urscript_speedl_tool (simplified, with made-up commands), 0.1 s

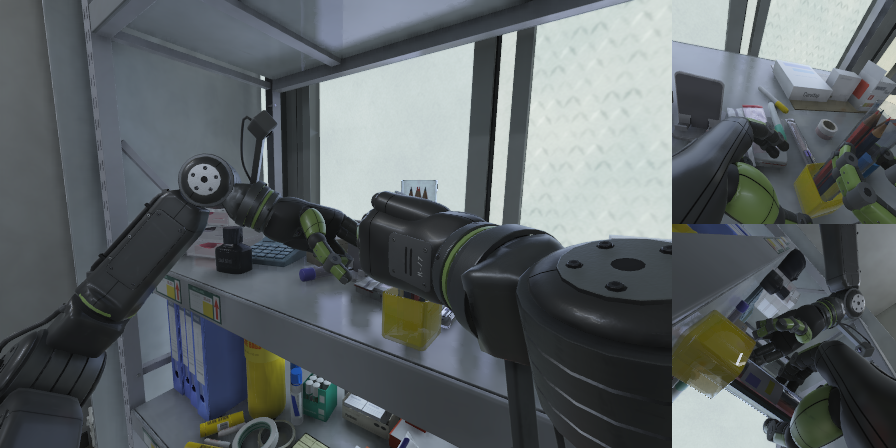R 87 56 320, 39 -9 92, -92 0 39, 32, tips 15 23 124, 24 69 125, 6 70 125, -10 43 56, -22 42 51. L 34 104 367, 63 58 -51, -61 -2 -79, 72, tips 15 -3 125, 23 -90 125, 6 -89 125, -10 -40 66, -21 -39 59. Camera 1494, 0 14 99, 100 0 0

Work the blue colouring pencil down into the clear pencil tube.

right: speedl(in_tool([0.000, 0.000, 0.000, 0.00, 0.00, 0.00]), a=5)
right: rq_move(209)
right: set_thumb([0.000, 0.000, 0.000])
right: set_index([0.000, 0.000, 0.000])
right: set_middle([0.000, 0.000, 0.000])
right: set_ring([0.000, 0.000, 0.000])
right: set_little([0.000, 0.000, 0.000])
left: speedl(in_tool([0.010, -0.001, 0.076, 0.00, 0.00, 0.00]), a=5)
left: rq_move(70)
left: set_thumb([0.000, 0.000, 0.000])
left: set_index([0.000, 0.000, 0.000])
left: set_middle([0.000, 0.000, 0.000])
left: set_ring([0.000, 0.000, 0.000])
left: set_little([0.000, 0.000, 0.000])
